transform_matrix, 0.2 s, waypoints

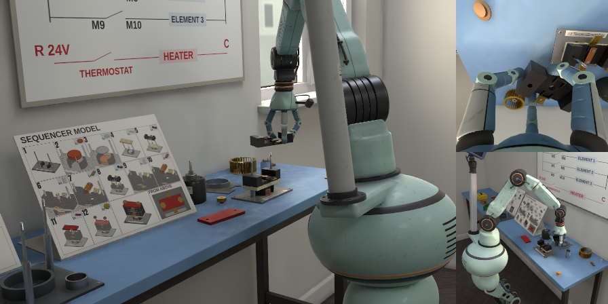R 360 -310 150, 2 1 -100, 46 89 1, 47, tips 0 -23 145, 31 18 146, -31 18 146. Base. Camera -560 1165 445, 60 -77 -19, -79 -61 -4
matrix: -0.888 0.460 0.017 0.360 0.461 0.888 0.006 -0.310 -0.012 0.013 -1.000 0.150; gripper: 0.047; thumb: 0.000 -0.023 0.145; index: 0.031 0.018 0.146; middle: -0.031 0.018 0.146
base: 0.000 0.000 0.000

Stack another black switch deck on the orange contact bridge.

matrix: -0.971 0.238 0.007 0.353 0.238 0.971 0.019 -0.263 -0.002 0.020 -1.000 0.160; gripper: 0.032; thumb: 0.000 -0.011 0.140; index: 0.010 0.009 0.139; middle: -0.010 0.008 0.139
